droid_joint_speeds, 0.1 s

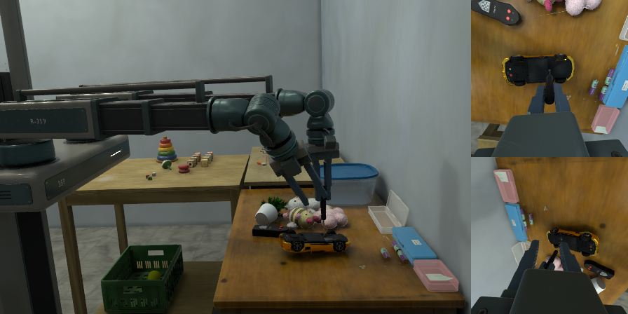R joints 14 103 114 27 -69 75, 757 -239 943, 44 33 -83, -90 14 -42, 34. L joints -21 191 195 0 -89 125, 792 -111 903, 2 -1 -100, 97 24 2, 14. Torso joints 653. Camera 673 -1139 1227, -9 97 -20, 99 8 -6

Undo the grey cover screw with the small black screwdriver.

[0.00, 0.000, 0.000, 0.00, 0.00, 0.00, 0.58, 0.00, 0.000, 0.000, 0.00, 0.00, 0.00, 1.00, 0.000]
